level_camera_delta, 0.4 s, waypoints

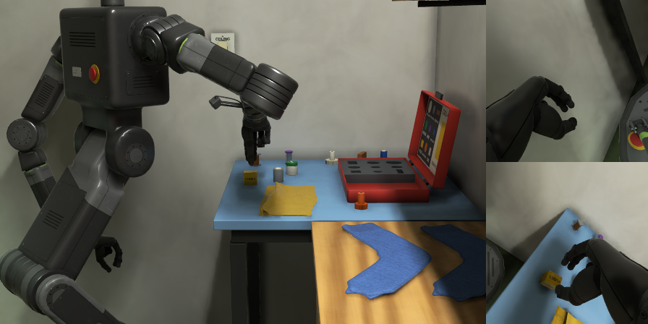R 12 401 1837, 1 100 0, 2 0 100, 36, tips 15 22 124, 24 72 125, 6 72 125, -10 41 66, -21 39 60. L -434 786 2050, 18 96 21, -63 28 -72, 16, tips 15 -31 124, 23 -62 125, 7 -63 125, -10 -40 66, -21 -39 59. Base. Camera 1274, -1 22 98, 100 2 0

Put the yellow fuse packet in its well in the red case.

R498540498499498500499t500500500i500500500r500500499l501500499 L500500500500500500501t500500501i500500499m500499500r500500500l500500500
